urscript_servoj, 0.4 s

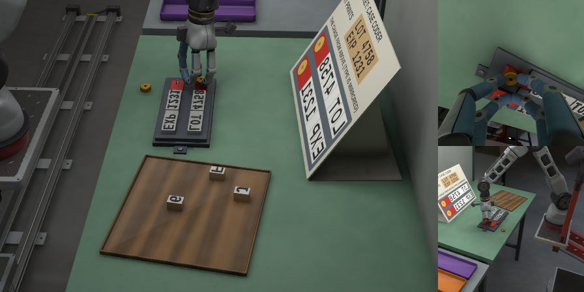R joints -28 30 111 0 46 91, 724 228 43, -11 -6 -99, 47 -88 0, 18, tips 18 -17 146, 18 17 147, -18 6 142, -18 -5 142. Torso joints 355. Camera 857 -1201 927, -4 80 -60, 100 5 -1
servoj([-0.4960, 0.5273, 1.9429, -0.0030, 0.8013, 1.5811])
rq_move(218)
set_thumb([0.018, -0.017, 0.146])
set_index([0.018, 0.017, 0.147])
set_middle([-0.018, 0.006, 0.142])
set_ring([-0.018, -0.005, 0.142])
set_torso([0.355])

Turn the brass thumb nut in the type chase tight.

servoj([-0.4694, 0.5182, 1.9608, 0.1511, 0.7513, 2.3404])
rq_move(248)
set_thumb([0.018, -0.002, 0.140])
set_index([0.018, -0.007, 0.136])
set_middle([-0.018, -0.005, 0.137])
set_ring([-0.018, 0.005, 0.137])
